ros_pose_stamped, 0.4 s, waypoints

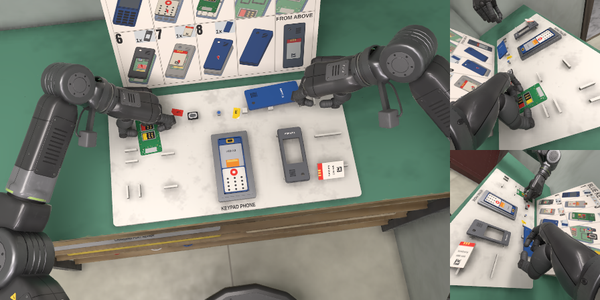R 571 -172 86, 0 1 -100, 26 97 1, 2, tips 17 34 106, 19 59 108, 6 43 74, -10 40 66, -21 39 60. L 586 168 4, -14 2 -99, -7 100 3, 25, tips 16 -19 107, 16 -75 107, 6 -44 68, -10 -40 61, -21 -39 56. Base. Camera 250 44 892, 30 -3 -95, -13 -99 -1
right_pose: {position: {x: 0.5707, y: -0.1725, z: 0.0858}, orientation: {x: 0.131, y: 0.991, z: 0.003, w: 0.001}}
right_gripper: {position: 0.0023}
right_thumb: {thumb_x: 0.0175, thumb_y: 0.0340, thumb_z: 0.1059}
right_index: {index_x: 0.0187, index_y: 0.0595, index_z: 0.1078}
right_middle: {middle_x: 0.0065, middle_y: 0.0433, middle_z: 0.0737}
right_ring: {ring_x: -0.0097, ring_y: 0.0398, ring_z: 0.0661}
right_little: {little_x: -0.0212, little_y: 0.0386, little_z: 0.0599}
left_pose: {position: {x: 0.5863, y: 0.1681, z: 0.0039}, orientation: {x: 0.034, y: -0.997, z: -0.011, w: 0.071}}
left_gripper: {position: 0.0248}
left_thumb: {thumb_x: 0.0159, thumb_y: -0.0194, thumb_z: 0.1067}
left_index: {index_x: 0.0163, index_y: -0.0747, index_z: 0.1071}
left_middle: {middle_x: 0.0062, middle_y: -0.0437, middle_z: 0.0684}
left_ring: {ring_x: -0.0101, ring_y: -0.0401, ring_z: 0.0610}
left_little: {little_x: -0.0212, little_y: -0.0392, little_z: 0.0555}
base: {forward: 0.0000, left: 0.0000, turn_left: 0.000}

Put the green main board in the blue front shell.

right_pose: {position: {x: 0.5707, y: -0.1723, z: 0.0857}, orientation: {x: 0.131, y: 0.991, z: 0.003, w: 0.001}}
right_thumb: {thumb_x: 0.0174, thumb_y: 0.0336, thumb_z: 0.1059}
right_index: {index_x: 0.0186, index_y: 0.0586, index_z: 0.1078}
right_middle: {middle_x: 0.0065, middle_y: 0.0433, middle_z: 0.0739}
right_ring: {ring_x: -0.0097, ring_y: 0.0397, ring_z: 0.0661}
right_little: {little_x: -0.0205, little_y: 0.0387, little_z: 0.0590}
left_pose: {position: {x: 0.5865, y: 0.1684, z: 0.0094}, orientation: {x: 0.038, y: -0.997, z: -0.010, w: 0.066}}
left_gripper: {position: 0.0208}
left_thumb: {thumb_x: 0.0161, thumb_y: -0.0218, thumb_z: 0.1061}
left_index: {index_x: 0.0162, index_y: -0.0726, index_z: 0.1066}
left_middle: {middle_x: 0.0061, middle_y: -0.0437, middle_z: 0.0664}
left_ring: {ring_x: -0.0101, ring_y: -0.0412, ring_z: 0.0594}
left_little: {little_x: -0.0211, little_y: -0.0402, little_z: 0.0539}
base: {forward: 0.0003, left: 0.0001, turn_left: 0.000}
